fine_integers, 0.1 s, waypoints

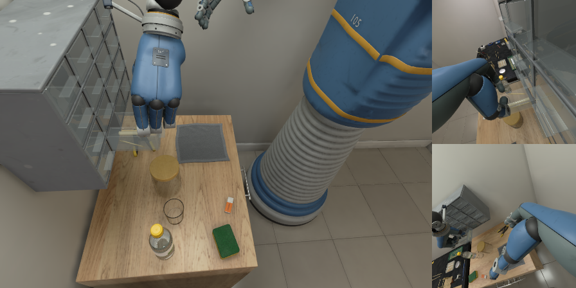R 586 -84 1243, 14 84 -53, 88 -36 -33, 154, tips 26 -17 196, 37 167 199, 7 168 200, -22 168 194. L 826 329 1119, 20 1 -98, 9 -100 0, 5, tips 29 -53 176, 32 -97 178, 11 -70 119, -18 -65 106. Camera 709 744 1558, -11 -61 -78, -99 9 8
58609,-8425,124293,-19571,-10768,-7707,15360,2632,-1732,19637,3711,16702,19851,696,16783,19960,-2207,16841,19372,82612,32871,111879,-31180,-1404,-3160,473,2933,-5291,17590,3229,-9741,17810,1095,-6969,11947,-1844,-6503,10644

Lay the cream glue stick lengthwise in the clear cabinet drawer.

58547,-8475,124338,-19569,-10782,-7721,15360,2631,-1731,19637,3712,16702,19851,695,16783,19960,-2208,16840,19372,78650,33216,115879,-30685,-1504,-5662,1032,2932,-4826,17589,3107,-10134,17817,1088,-6973,11895,-1842,-6504,10658
